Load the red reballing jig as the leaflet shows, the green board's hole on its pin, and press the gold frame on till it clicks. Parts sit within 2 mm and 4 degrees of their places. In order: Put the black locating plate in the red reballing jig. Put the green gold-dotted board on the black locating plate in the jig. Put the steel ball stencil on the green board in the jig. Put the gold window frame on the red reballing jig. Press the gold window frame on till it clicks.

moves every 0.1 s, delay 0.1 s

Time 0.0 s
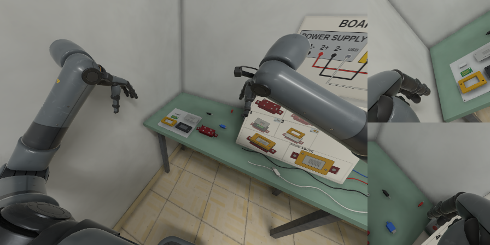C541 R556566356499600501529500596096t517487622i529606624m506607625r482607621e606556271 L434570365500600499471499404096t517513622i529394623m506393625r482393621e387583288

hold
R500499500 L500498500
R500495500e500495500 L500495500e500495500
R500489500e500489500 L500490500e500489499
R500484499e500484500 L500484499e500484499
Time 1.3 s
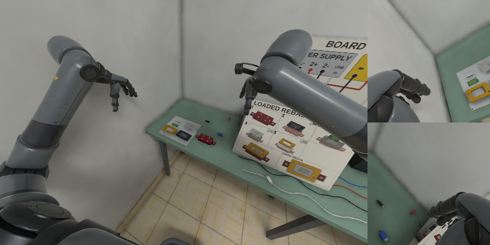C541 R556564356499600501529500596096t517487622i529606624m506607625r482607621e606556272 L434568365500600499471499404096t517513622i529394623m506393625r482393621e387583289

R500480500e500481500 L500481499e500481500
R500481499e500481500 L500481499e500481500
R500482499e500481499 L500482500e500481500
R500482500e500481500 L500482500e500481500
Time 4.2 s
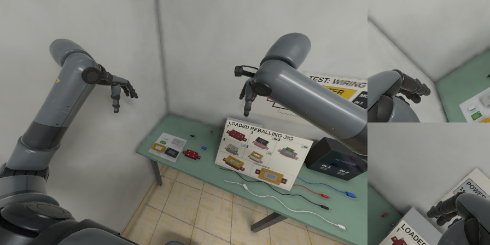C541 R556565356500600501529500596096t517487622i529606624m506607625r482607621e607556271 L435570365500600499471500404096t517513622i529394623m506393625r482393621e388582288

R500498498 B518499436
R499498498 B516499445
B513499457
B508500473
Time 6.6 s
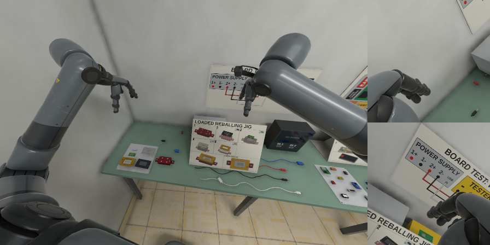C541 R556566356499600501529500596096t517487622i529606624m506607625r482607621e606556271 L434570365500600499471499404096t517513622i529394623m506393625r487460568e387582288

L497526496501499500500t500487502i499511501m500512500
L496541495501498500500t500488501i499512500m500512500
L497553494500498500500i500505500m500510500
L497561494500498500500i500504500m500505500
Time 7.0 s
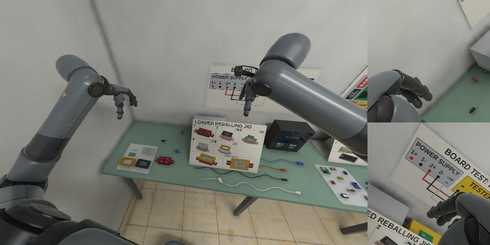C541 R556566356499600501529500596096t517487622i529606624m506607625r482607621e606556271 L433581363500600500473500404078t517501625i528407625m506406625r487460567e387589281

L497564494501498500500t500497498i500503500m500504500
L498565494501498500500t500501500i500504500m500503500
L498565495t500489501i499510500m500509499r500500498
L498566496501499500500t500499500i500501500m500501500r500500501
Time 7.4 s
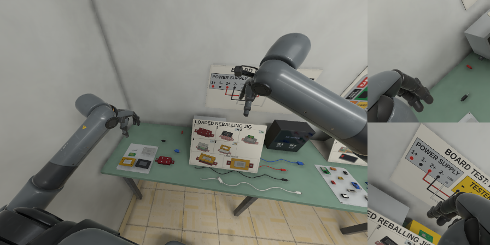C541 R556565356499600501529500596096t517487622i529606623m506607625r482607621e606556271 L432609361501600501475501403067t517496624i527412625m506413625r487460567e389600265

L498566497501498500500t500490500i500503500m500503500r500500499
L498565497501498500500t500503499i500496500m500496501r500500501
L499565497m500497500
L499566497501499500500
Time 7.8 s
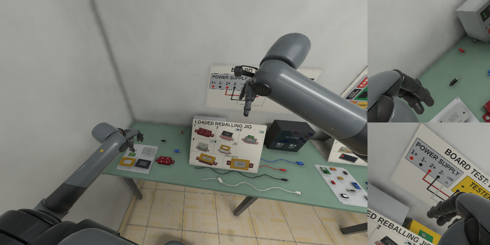C541 R556565356499600501529500596096t517487622i529606624m506607625r482607621e606556271 L431637359501600502478502403057t517489624i527416625m506416625r487460566e393607253

L499560498501498500500
L499549499
L500535500
L500523500
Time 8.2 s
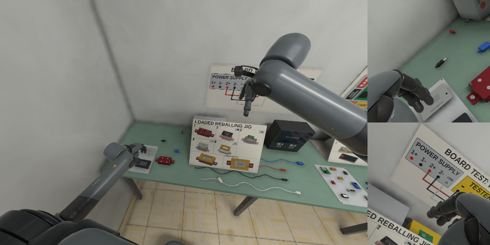C541 R556565356499600501529500596096t517487622i529606623m506607625r482607621e606556271 L431663358501600503479503402064t517494624i527413625m506413624r487460567e399612248

L500513500
L500505500
hold
hold
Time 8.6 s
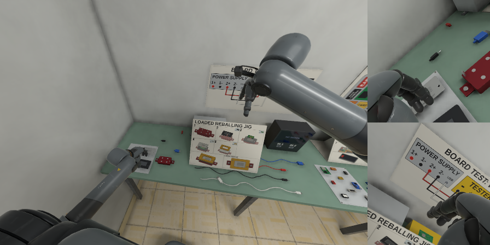C541 R556565356499600501529500596096t517487622i529606623m506607625r482607621e606556271 L431670358501600503479503402064t517494624i527413625m506413624r487460567e401614248

L500500499
L500501499
L500507500
L500513501501500500500
L500515501
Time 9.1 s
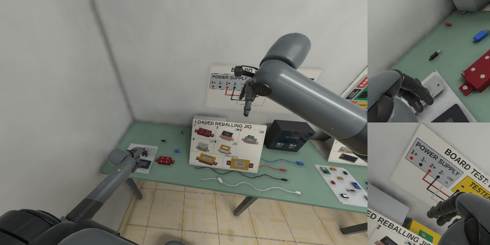C541 R556565356499600501529500596096t517487622i529606624m506607625r482607621e606556271 L431671358501600503480503402064t517494624i527413625m506413624r487460567e402614248

L500516500
L500513500
L500509500
L500506500
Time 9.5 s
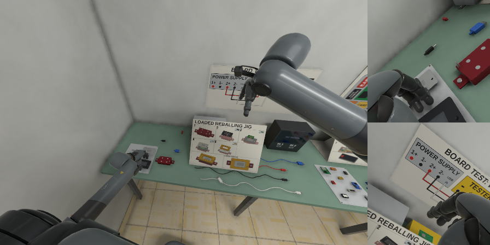C541 R556565356499600501529500596096t517487622i529606623m506607625r482607621e606556271 L431678358501600504479504402064t517494624i527413625m506413624r487460567e404615248

L500504500
hold
hold
hold
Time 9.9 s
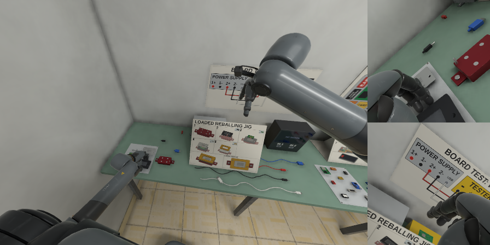C541 R556565356499600501529500596096t517487622i529606623m506607625r482607621e606556271 L431680358501600504480504402064t517494624i527413625m506413624r487460567e404616248

Lt500494500i500505500m500506500
Lt500489500i499510500m500510500
Lt500496500i500501500m500502500
Lt500501500i500501500m500501500
Lt500497500i500501500m500501500
Lt500493500i500505500m500505500r500500498
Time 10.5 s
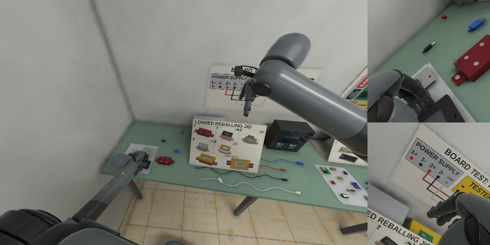C541 R556565356499600501529500596096t517487622i529606623m506607625r482607621e606556271 L431680358501600504480504402055t517489624i527418625m506418625r487460567e404616248

Lt501489499i500506499m500506499r500500497
hold
Lt501489499i500506499m500506499r500500497
Lr500500497
hold
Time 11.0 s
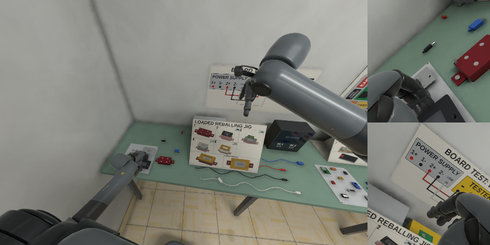C541 R556565356499600501529500596096t517487622i529606624m506607625r482607621e606556271 L431680358501600504480504402052t517488624i527420624m506420625r487460563e404616248

Lr500500497
L500498500
L500496500
L500492500r500499498
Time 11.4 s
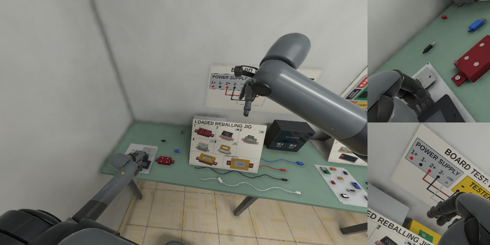C541 R556565356499600501529500596096t517487622i529606623m506607625r482607621e606556271 L431679358501600504480504402052t517488624i527420624m506420625r487460560e404616248

L501489500
L507485501
L515482503500499500500r500499498
L532482506500498500500
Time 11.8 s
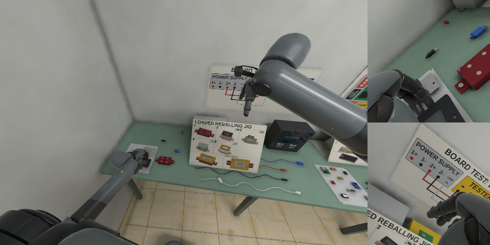C541 R556565356499600501529500596096t517487622i529606623m506607625r482607621e607556271 L433674359501600504480504402052t517488624i527420624m506420625r487459558e404615248

L548486509
L554493511499498501500
L552498511500498500500
L542502508500498500500
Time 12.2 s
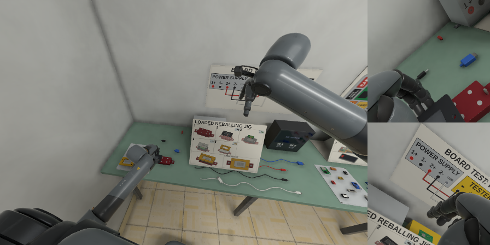C541 R556565356499600501529500596096t517487622i529606624m506607625r482607621e606556271 L453669363500600503483503402052t517488624i527420624m506420625r487458556e413621253

L529504505
L517506502
L509507501
hold
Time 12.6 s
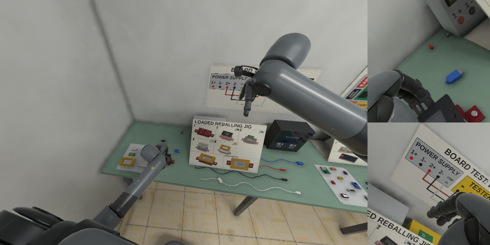C541 R556565356499600501529500596096t517487622i529606624m506607625r482607621e606556271 L465671365500600503484503401052t517488624i527420624m506420625r487458556e422624258

L501501500
hold
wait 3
L500506500500499501500
L500511501500499503500
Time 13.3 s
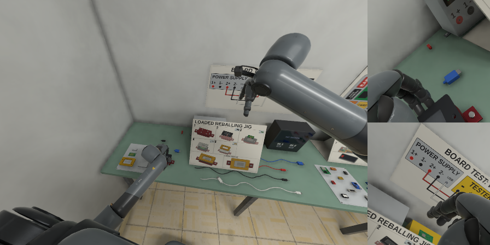C541 R556565356499600501529500596096t517487622i529606623m506607625r482607621e606556271 L465672365500600503484503401052t517488624i527420624m506420625r487458556e423624258

L501512501
L501510500
L500508500
L500506500
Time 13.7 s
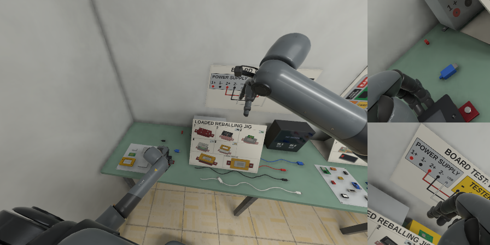C541 R556566356499600501529500596096t517487622i529606623m506607625r482607621e606556271 L465677365497600503485503401052t517488624i527420624m506420625r487458556e424624259

hold
hold
hold
Lt500494500i500503500m500503500
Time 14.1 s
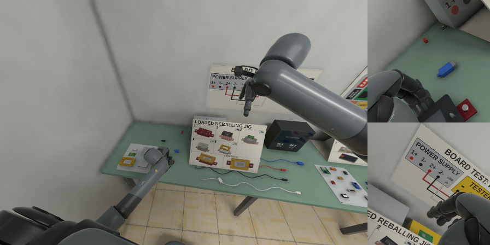C541 R556565356499600501529500596096t517487622i529606623m506607625r482607621e606556271 L465678365497600503485503401052t517488624i527420624m506420625r487458556e425624259

Lt501500500i500501500m500501500
Lt500501500i500499500m500499500
Lt500501500i500498500m500498500
Lt500502500i500497500m500497500
Lt500503500i500497500m500497500
Lt500504500i500496500m500496500r500501504
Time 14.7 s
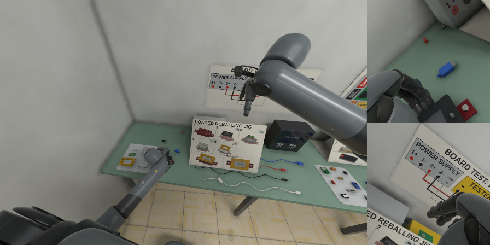C541 R556565356499600501529500596096t517487622i529606623m506607625r482607621e606556271 L465678365498600503485503401056t517490624i527418624m506418625r487458556e425624259

Lt500502500r500502506
Lt500501500r500501508
hold
Lr500500504
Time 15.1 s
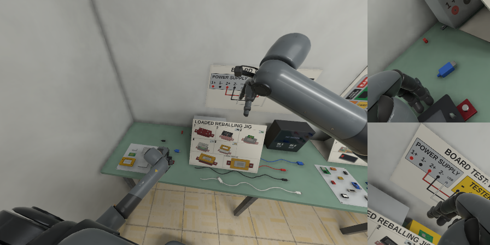C541 R556565356499600501529500596096t517487622i529606623m506607625r482607621e606556271 L465678365498600503485503401063t517493624i527414624m506414625r487460562e425624259

hold
L500499500r500500502
L500498500r500500501
L500494500
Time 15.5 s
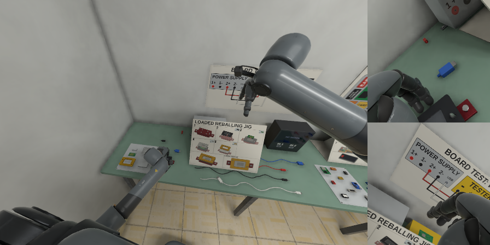C541 R556565356499600501529500596096t517487622i529606623m506607625r482607621e606556271 L465678365498600503485503401063t517493624i527414624m506414625r487460566e425624259

L500489500
L500485499
L500482499
L500485500
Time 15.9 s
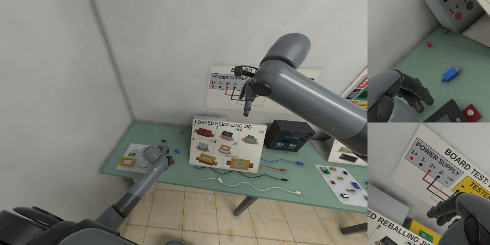C541 R556566356499600501529500596096t517487622i529606623m506607625r482607621e606556271 L465673365498600504485503401063t517493624i527414624m506414625r487460567e424624259

L500492500
hold
hold
hold
Lt500501500i500499500
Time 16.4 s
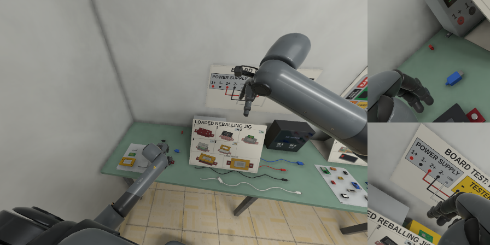C541 R556565356499600501529500596096t517487622i529606624m506607625r482607621e606556271 L465670365498600503485503401063t517493624i527414624m506414625r487460567e424624259

Lt500505500i501494501m500512496
Lt500512500i501487501m500530482
Lt500516499i501485500m500537464
Lt500515498i501488498m500529461
Lm500514472
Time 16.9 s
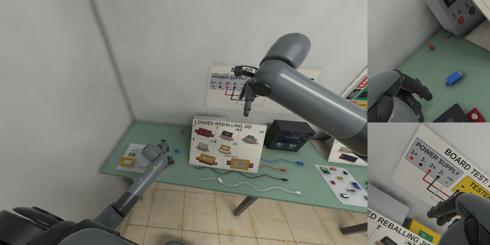C541 R556565356499600501529500596096t517487622i529606624m506607625r482607621e606556271 L465670365498600503485503401065t517501624i528404626m506435614r487460567e424624259

hold
Lm500502493
Lm500500495
L495499501500496500500t500495501i499510501
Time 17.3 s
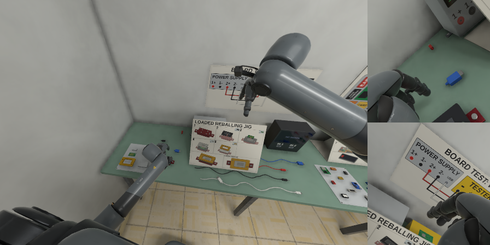C541 R556565356499600501529500596096t517487622i529606624m506607625r482607621e606556271 L465670365498600503485503401070t517513622i529395624m506456579r487460567e424624259

L487498502500489500500t500489502i498516501
L476498504500480500500i499515498
L464498506500470499500t500489500i499513491e514503498
L456499508500463499500t500489495i499511486e516503503
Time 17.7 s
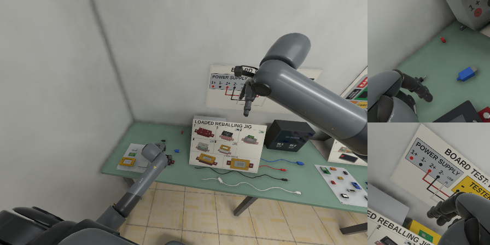C541 R556565356499600501529500596096t517487622i529606624m506607625r482607621e606556271 L459669366497600503502503400054t517504624i528410624m506456575r487460567e426625258

L452500508500459500500t500489490i500504493e508501512
L450501509500458500500t500489486i500503494e506499518
L449501509500458500500t501491496i500504499m500500499r500500499e509498523
L450502509500458499500t500502501i500502497r500500501e508496528
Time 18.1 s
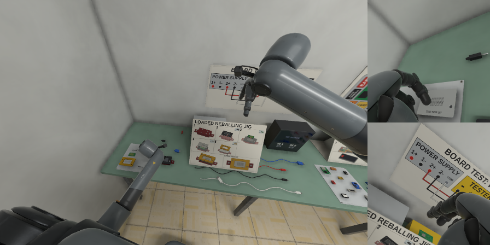C541 R556565356499600501529500596096t517487622i529606623m506607625r482607621e606556271 L439669370498600501557502418035t517490615i527419613m506456575r487460567e431625262

L450502509500458500500t500499498i500499500r500500501e508494533
L453502508500460500500t500493497i500505499m500500499r500500499e509492535
L458504507500464500500t500500497i500499499m500500501r500500499
L467504506500472500500t500500501i500502499m500500501
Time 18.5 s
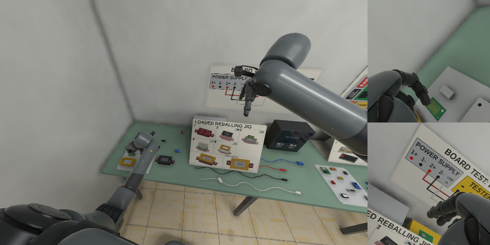C541 R556565356499600501529500596096t517487622i529606623m506607625r482607621e606556271 L418670374499600500594501467030t517486612i527422611m506456574r487460567e434623275

L478504504500481501500t500496500i500505498m500500498r500500498
L487503502500489501500t500501500i500500499m500500499r500500501
Lt500495496i500503499m500500498r500500499
Lt500503497i501495501m500500502r500500502
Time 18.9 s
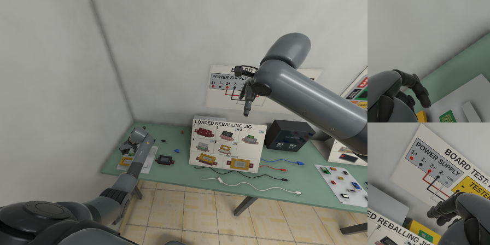C541 R556565356499600501529500596096t517487622i529606623m506607625r482607621e607556271 L407672375499600500600501498025t517483612i526427609m506456573r487460565e436619285

Lr500500501
Lt500504499
L499504501
L499512502
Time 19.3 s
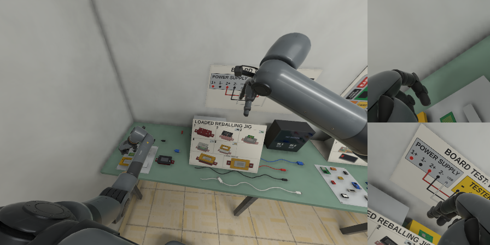C541 R556565356499600501529500596096t517487622i529606623m506607625r482607621e606556271 L407672376499600500600501498030t517485609i527422610m506456575r487460567e436619285

L499518502
L499520502
L499519502
L499514501
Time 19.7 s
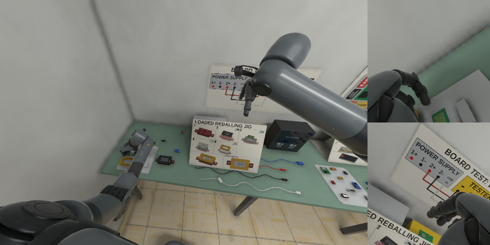C541 R556565356499600501529500596096t517487622i529606623m506607625r482607621e606556271 L406679376499600500600501498031t517486609i527422610m506456575r487460567e436618287

L500509500
L500506499
hold
L500502500
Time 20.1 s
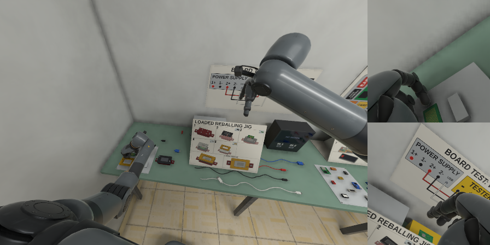C541 R556565356499600501529500596096t517487622i529606624m506607625r482607621e606556271 L406684377499600500600501498031t517486609i527422610m506456575r487460567e437618288

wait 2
Lt500497499i500502499
Lt500495499i500504499
Li500504499
hold
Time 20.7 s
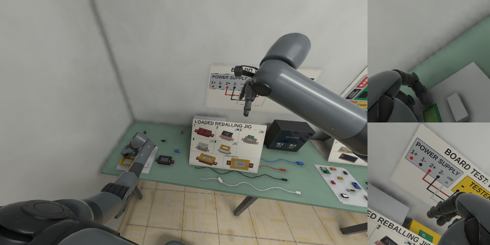C541 R556565356499600501529500596096t517487622i529606623m506607625r482607621e606556271 L406684377499600500600501498028t517484608i527423609m506456575r487460567e437618288

Li500502500m500500499r500500499
Lt500498500i500503500m500500497r500500497
Li500503499
Lt501497499m500500497r500500497
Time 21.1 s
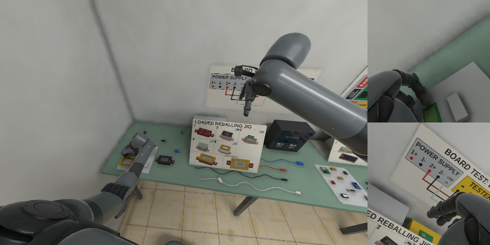C541 R556565356499600501529500596096t517487622i529606623m506607625r482607621e606556271 L406684377499600500600501498025t517482608i527425609m506456573r487460565e437618288

Li500504499m500500497r500500497
Lm500500497r500500497
hold
L500500500t500497500m500500497r500499498
L500498500
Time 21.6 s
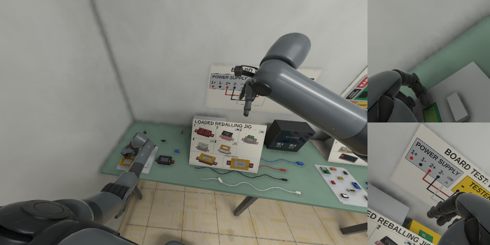C541 R556565356499600501529500596096t517487622i529606623m506607625r482607621e606556271 L406684377499600500600501498025t517482607i527425609m506456570r487460561e437618288

L500496500
L500492500
L501488500
L502485499500503500500
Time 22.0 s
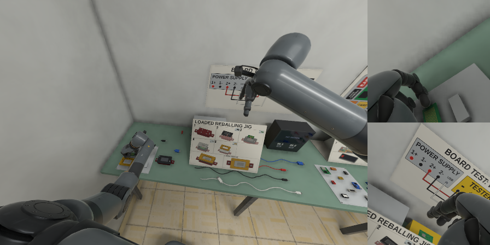C541 R556565356499600501529500596096t517487622i529606623m506607625r482607621e606556271 L406683377499600500600501498025t517482608i527425609m506456567r487459560e437618287

L504484499500507500500
L508487498500512500500
L510492498500515500500
L507497499500511500500
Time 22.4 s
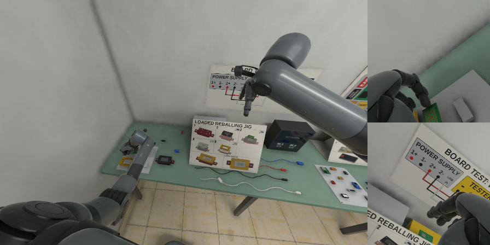C541 R556565356499600501529500596096t517487622i529606623m506607625r482607621e606556271 L408676376499600500599501488025t517482608i527425609m506456567r487459560e435620283

L502499500
hold
hold
hold
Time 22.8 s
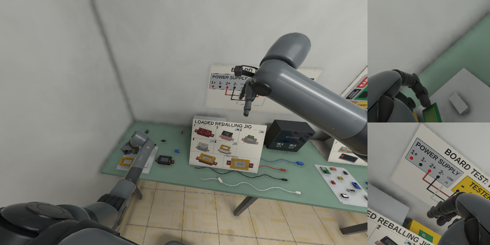C541 R556565356499600501529500596096t517487622i529606624m506607625r482607621e606556271 L410675376499600500598501478025t517482608i527425609m506456567r487459560e435621280

hold
L499499499
hold
hold
hold
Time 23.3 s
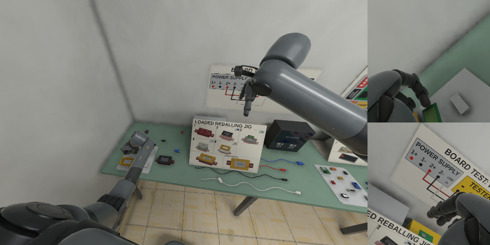C541 R556565356499600501529500596096t517487622i529606623m506607625r482607621e606556271 L410675376499600500598501478025t517482608i527425609m506456567r487459560e435621280

L505499499500508500500
L510497499500516500500
L513496498500519500500
L512497498500518500500e489503483
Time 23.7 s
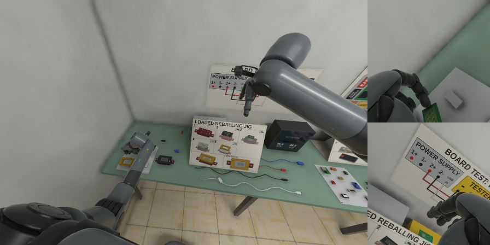C541 R556565356499600501529500596096t517487622i529606623m506607625r482607621e606556271 L412674376499600500593501464025t517482608i527425609m506456567r487459560e433622277

L512498498500518500500
L512498498500519500500
L512498498500519499500
L512498498500518499500
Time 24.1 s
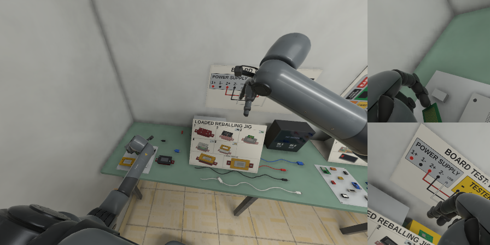C541 R556565356499600501529500596096t517487622i529606623m506607625r482607621e606556271 L418674375499600500579501439025t517482608i527425609m506456567r487459560e429623270

L512498498501518500500
L512498498501519500500
L512498498500519500500
L512499498500518500500
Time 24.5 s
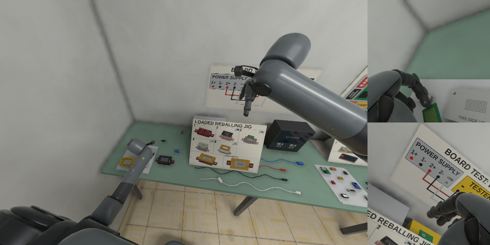C541 R556565356499600501529500596096t517487622i529606623m506607625r482607621e606556271 L423673374499600501558502419025t517482608i527425609m506456567r487459560e425624264

L512499498500518499500
L512499499500519499500
L512499499500519500500e483494497
L512499498500518500500
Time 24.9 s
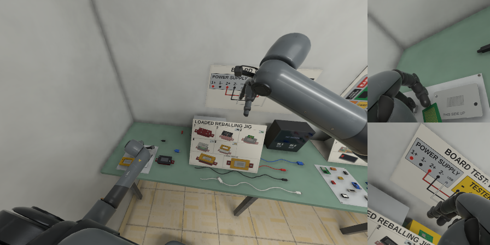C541 R556565356499600501529500596096t517487622i529606624m506607625r482607621e606556271 L429672373499600501533501406025t517482608i527425609m506456567r487459560e420623261

L512499498500518499500
L512499498500519500500
L512499498500519500500
L512499498500518499500
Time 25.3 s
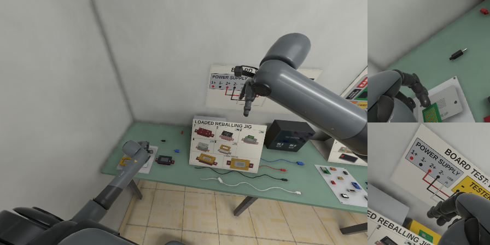C541 R556566356499600501529500596096t517487622i529606623m506607625r482607621e606556271 L434672372499600501505502400025t517482608i527425609m506456567r487459560e412620261

L512499498500518499500
L511499499500518500500
L512500498500519500500
L512499498500519500500
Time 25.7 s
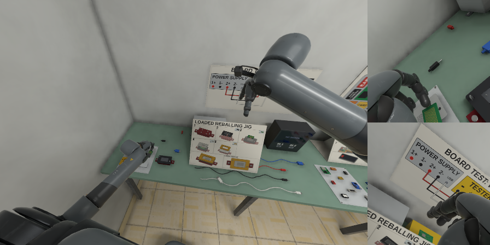C541 R556566356499600501529500596096t517487622i529606623m506607625r482607621e606556271 L439672371499600502477501403025t517482608i527425609m506456567r487459560e406616262

L512499498500518500500
L512499499500518499500
L512500498499519499500
L512500499500519500500
